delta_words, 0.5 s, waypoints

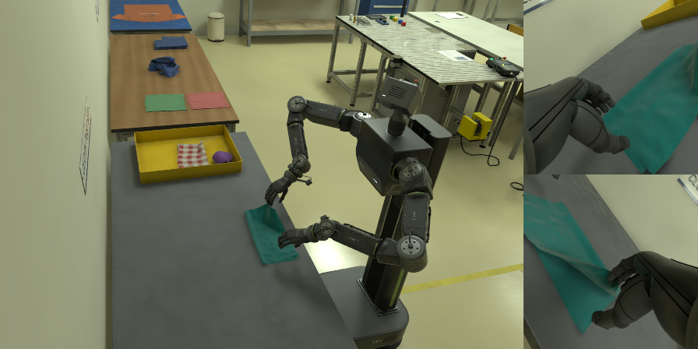R 136 1163 1506, -21 97 -9, -75 -22 -63, 48, tips 12 9 104, 17 70 105, 4 70 105, -11 70 102, -23 72 92. L 180 1157 1243, -23 94 26, 97 25 -6, 47, tips 12 -10 104, 18 -69 105, 3 -70 105, -11 -70 102, -23 -71 92. Base. Camera 1236, 4 56 83, 100 -6 0

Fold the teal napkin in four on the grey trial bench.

R right 8 up 18 near 60 tipaway 8 ccw 39 tipright 9 open 8t500496500i500504500m500504500r500504500l499504499 L left 65 up 14 away 49 tipnear 18 cw 39 tipright 6 open 9t500505500i500496500m500496500r500496500l501498500 B500501500
